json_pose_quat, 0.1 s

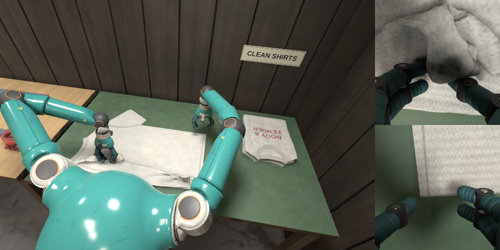R 655 -161 879, -1 0 -100, -12 99 1, 44, tips 0 -31 145, 12 30 147, -12 30 147. L 326 256 829, -21 -1 -98, 11 -99 -1, 19, tips 0 19 145, 12 -18 147, -12 -18 146. Base. Camera -145 -250 1652, 71 16 -69, 26 -96 5
{"right": {"position": [0.655, -0.161, 0.879], "rotation": [0.005, 0.058, -0.998, -0.003], "gripper": 0.044, "thumb": [0.000, -0.031, 0.145], "index": [0.012, 0.030, 0.147], "middle": [-0.012, 0.030, 0.147]}, "left": {"position": [0.326, 0.256, 0.829], "rotation": [0.001, 0.993, 0.058, -0.104], "gripper": 0.019, "thumb": [0.000, 0.019, 0.145], "index": [0.012, -0.018, 0.147], "middle": [-0.012, -0.018, 0.146]}, "base": [0.000, 0.000, 0.000]}

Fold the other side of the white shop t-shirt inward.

{"right": {"thumb": [0.000, -0.032, 0.146]}, "left": {"position": [0.332, 0.257, 0.829], "rotation": [-0.002, 0.994, 0.058, -0.097], "gripper": 0.020}}
